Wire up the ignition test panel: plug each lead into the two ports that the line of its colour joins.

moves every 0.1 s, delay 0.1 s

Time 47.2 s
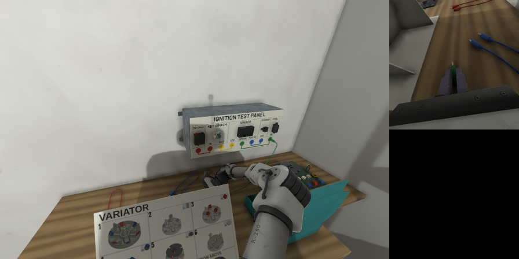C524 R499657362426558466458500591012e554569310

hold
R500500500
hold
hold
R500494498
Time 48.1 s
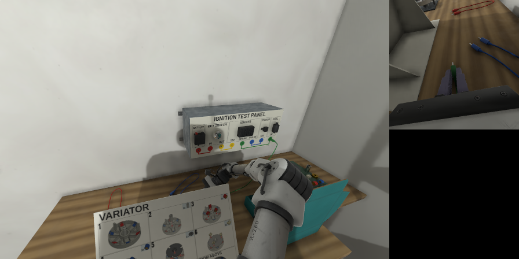C524 R499651361425558468460499592012e555563308

R501480495499502501500e514496484
R501489497499501500500e508499491
hold
hold
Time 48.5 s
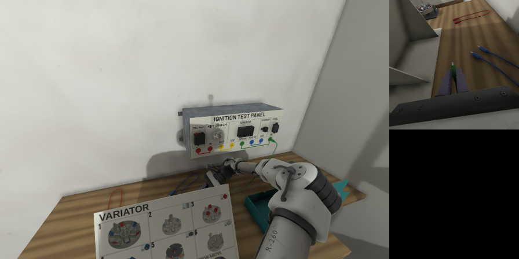C524 R500642359424557470464500593012e561561301

hold
hold
hold
R501500501500501500500
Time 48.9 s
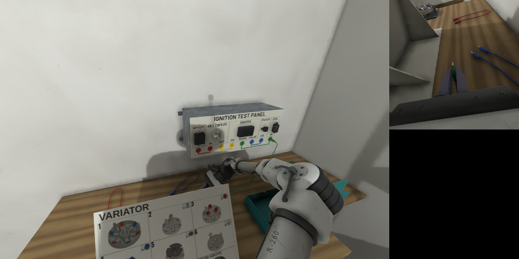C524 R500642359424557470464500593012e561561301

R504499503500504500500e506503495
R508498505500507500500e512506489
R512496507500510500500e517509484
R517494510500514500500e521510478
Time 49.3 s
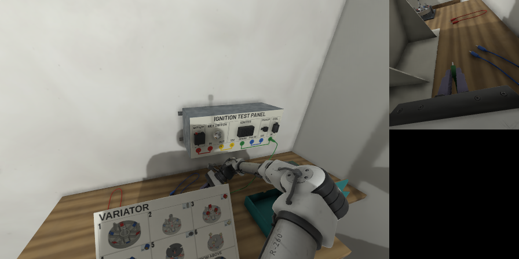C524 R501641360422557474468500595012e563562299

R522492514500518500500e524513473
R527489517500522500500e527515465
R532485519500527500500e528516459
R539479522501532500500e527514454
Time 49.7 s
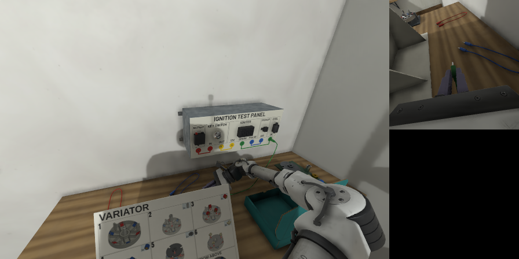C524 R510638366418557493492500600012e573567288

R546473524501536501500e524512451
R550467524500537500500e520510450
R550463521500537500500e514502455
R549460518500535500500e509495460
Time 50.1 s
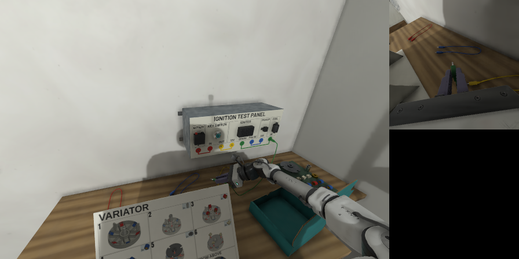C524 R530625376427557537545500589012e584572265

R547459514500532500500e504487467
R544459510500529500500e501482472
R540460506500527500500e498478475
R536461503500524500500e496476479
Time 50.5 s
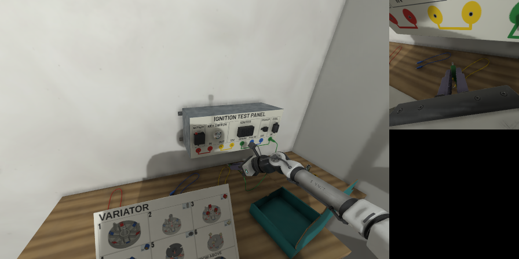C524 R547611381447557562576500565012e585567255

R532463501500520500500e494476483
R528465499500517500500e494477486
R524470498500514501500e494480488
R519475498501511500500e494483490
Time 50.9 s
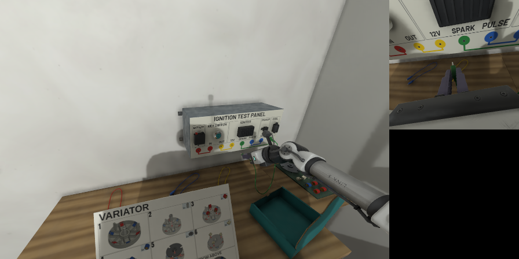C524 R560595382467557575592500540012e583558247

R513483498500508500500e495488493
R507490499500505500500e497493496
R503495499
hold
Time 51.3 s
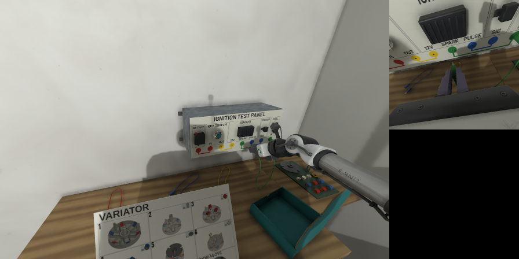C524 R566587381477557579596500528012e581552244

hold
hold
hold
hold
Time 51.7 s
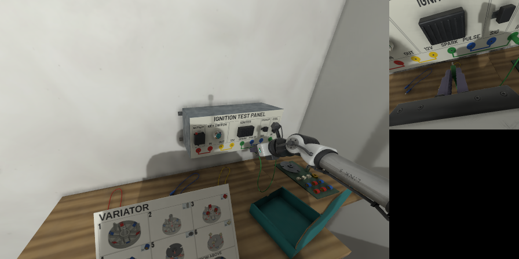C524 R566587381477557579596500528012e581552244

hold
hold
hold
hold
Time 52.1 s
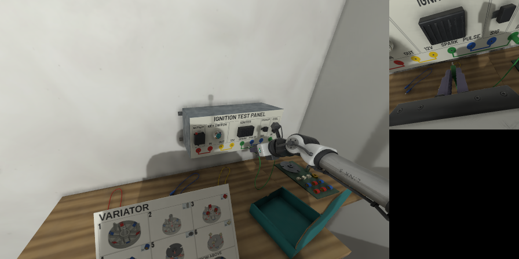C524 R566587381477557579596500528012e581552244

hold
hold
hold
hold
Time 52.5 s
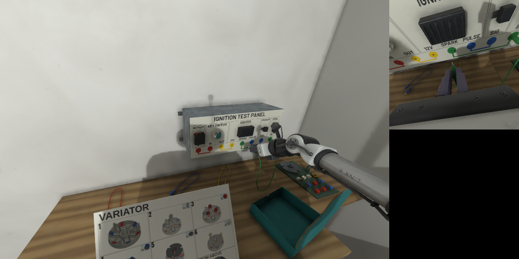C524 R566587381477557579596500528012e581552244

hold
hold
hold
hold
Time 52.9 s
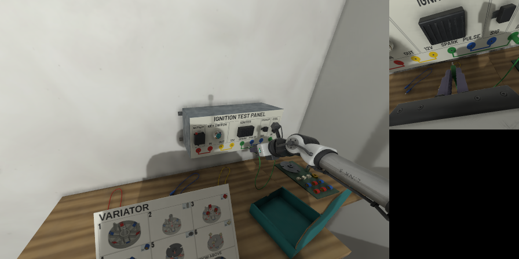C524 R566587381477557579596500528012e581552244

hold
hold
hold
R499501503
R499502506e502505506
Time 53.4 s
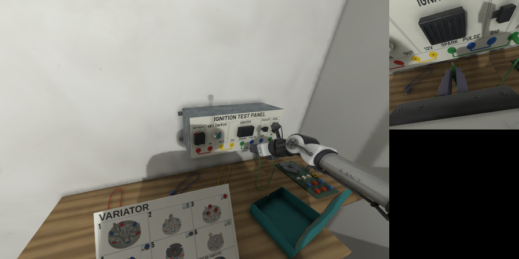C524 R566587381477557579596500528012e581552244

R498503511e504511511
R497504514e503510514
R495505517
R496504516
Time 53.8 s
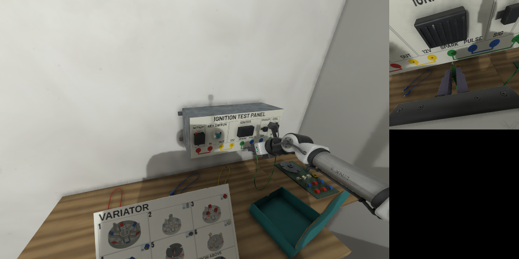C524 R565588386477557579596500528012e582555248

R497503513
R498502508
R499501504
hold
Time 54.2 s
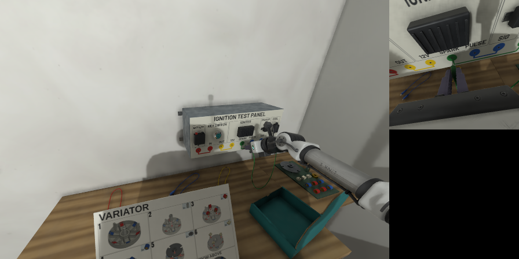C524 R564590391477557579596500528012e581556253

hold
hold
hold
hold
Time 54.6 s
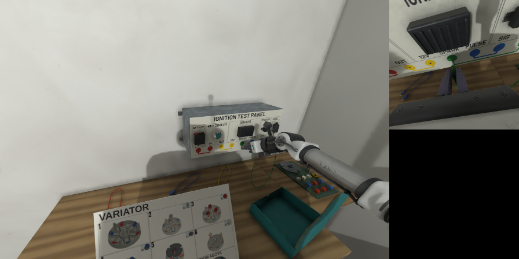C524 R564590391477557579596500528012e581556254

R500499502
R499499504
R498500505
R498500505
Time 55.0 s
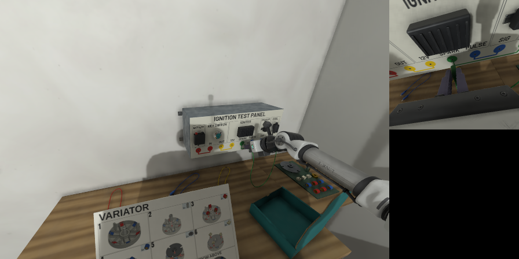C524 R563589392477557579596500528012e581556255

R499500506
R499500506
R498500507
R498500507
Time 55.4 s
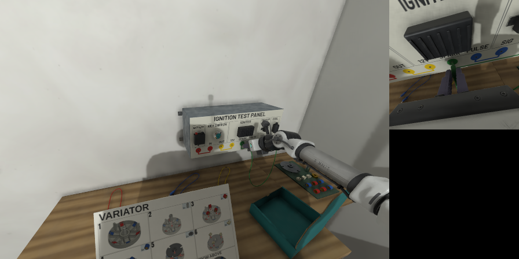C524 R563590394477557579596500528012e581556258

hold
R499499503
hold
hold
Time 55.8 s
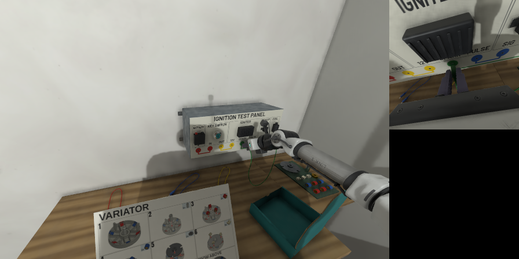C524 R563590395477557579596500528012e580556259

hold
hold
hold
R498499504
